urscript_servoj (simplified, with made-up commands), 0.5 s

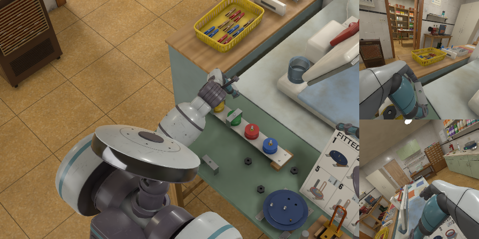R joints 58 75 -7 131 -110 62 -77, 619 -284 1386, 43 77 -47, 87 -50 -2, 119, tips 21 -14 152, 30 130 154, 6 130 155. L joints 35 15 -6 105 -14 -79 88, 789 325 890, 55 -20 -81, -34 -94 0, 44, tips 21 -13 153, 22 -100 155, 9 -54 80. Torso joints 505. Camera -258 -520 2547, 39 44 -81, 68 -73 -6
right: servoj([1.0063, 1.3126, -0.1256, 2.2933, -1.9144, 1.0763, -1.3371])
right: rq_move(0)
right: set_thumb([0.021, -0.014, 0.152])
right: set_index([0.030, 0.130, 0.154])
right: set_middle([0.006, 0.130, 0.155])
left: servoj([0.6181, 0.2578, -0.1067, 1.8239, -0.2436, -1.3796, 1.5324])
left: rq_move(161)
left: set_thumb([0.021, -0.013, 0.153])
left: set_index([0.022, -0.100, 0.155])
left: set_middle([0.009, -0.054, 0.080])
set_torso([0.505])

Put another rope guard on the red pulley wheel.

right: servoj([1.0095, 1.3126, -0.1259, 2.2936, -1.9138, 1.0783, -1.3367])
left: servoj([0.5837, 0.3651, -0.1244, 1.9499, 0.0862, -1.3172, 1.2893])
left: rq_move(191)
left: set_thumb([0.023, -0.032, 0.151])
left: set_index([0.024, -0.082, 0.153])
left: set_middle([0.009, -0.056, 0.078])
